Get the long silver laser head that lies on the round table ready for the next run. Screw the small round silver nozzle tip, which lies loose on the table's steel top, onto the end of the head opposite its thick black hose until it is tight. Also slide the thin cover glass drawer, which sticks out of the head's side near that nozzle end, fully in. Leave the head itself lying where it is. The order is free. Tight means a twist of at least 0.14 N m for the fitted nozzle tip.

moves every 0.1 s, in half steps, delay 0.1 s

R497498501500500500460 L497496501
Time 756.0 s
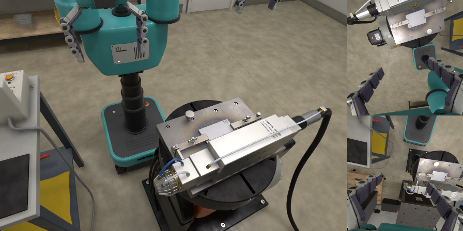C551 R472565343500600500593500538116e423480436 L569564411500600500407500462116e497477487

R511502510510508497460
R532512522522518493460
R561524538541534487460
R585534553557548482468 L499498502
R601540563569558480500
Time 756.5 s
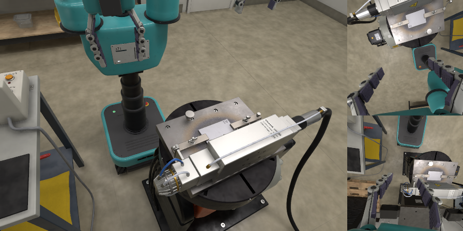C551 R478568347505599512596492527068e425481432 L569563411500600500407500462116e497477487

R609542568576562478500
R613542570578564479500
R615540570580562477500
R616540569582562478500
R616540569585560477500
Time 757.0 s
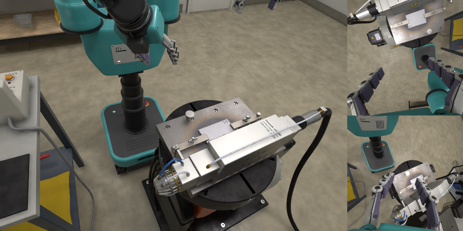C551 R500577360531580551595478478062e433489417 L569564411500600500407500462116e497477487

R614540568586558478500
R612540567588554478500
R599536561581548480500
R582528550569538484500
R554518534548526490500
